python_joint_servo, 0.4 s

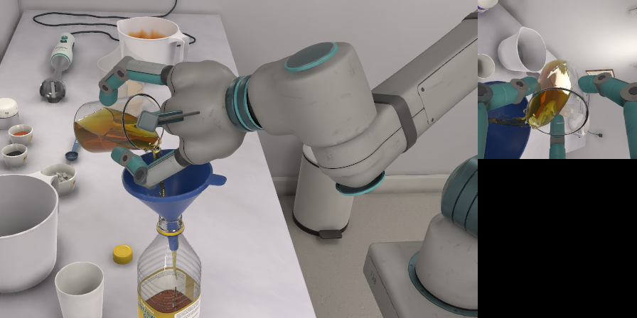R joints -32 -25 35 98 -67 66 144, 586 38 390, 67 -58 -47, -21 -75 62, 62, tips 0 -39 178, 36 20 178, -36 21 178. Camera 572 697 776, -16 -82 -55, -99 14 8
arm.servo_j([-0.552, -0.430, 0.606, 1.718, -1.168, 1.159, 2.521])
arm.gripper.move(0.062)
arm.move_thumb(0.000, -0.039, 0.178)
arm.move_index(0.036, 0.020, 0.178)
arm.move_middle(-0.036, 0.021, 0.178)

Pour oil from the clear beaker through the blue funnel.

arm.servo_j([-0.561, -0.448, 0.629, 1.743, -1.242, 1.167, 2.581])
arm.gripper.move(0.047)
arm.move_thumb(0.000, -0.019, 0.170)
arm.move_index(0.010, 0.007, 0.167)
arm.move_middle(-0.010, 0.006, 0.166)
